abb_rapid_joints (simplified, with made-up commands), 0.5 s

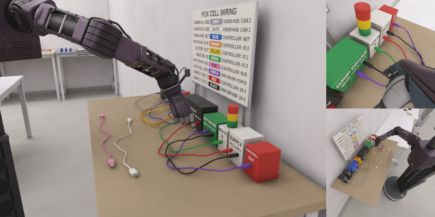R joints 23 77 -48 89 50 -60 149, 429 -510 87, 53 17 -83, -38 -83 -41, 60, tips 13 -10 103, 13 89 104, 6 37 62, -8 34 55, -18 32 50. Torso joints 802. Base. Camera -275 -1082 417, 68 67 -30, 70 -71 -2
MoveAbsJ [23.1,77.2,-48.4,89.2,50.3,-60.3,149.3], v10, fine, tool0;
g_MoveTo 60.4;
Set_thumb [12.9,-10.2,103.3];
Set_index [12.7,89.1,103.8];
Set_middle [5.6,36.6,62.1];
Set_ring [-8.2,34.3,55.1];
Set_little [-17.8,32.3,50.1];
Set_torso [801.9];
Set_base [0.0,0.0,0.0];

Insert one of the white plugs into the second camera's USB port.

MoveAbsJ [23.4,76.6,-48.4,87.8,50.7,-60.0,148.2], v400, fine, tool0;
g_MoveTo 60.2;
Set_thumb [12.8,-10.3,103.7];
Set_index [12.6,89.1,104.0];
Set_middle [5.6,36.7,61.7];
Set_ring [-8.3,34.4,54.3];
Set_little [-17.6,32.8,50.5];
Set_base [-108.4,50.6,13.3];
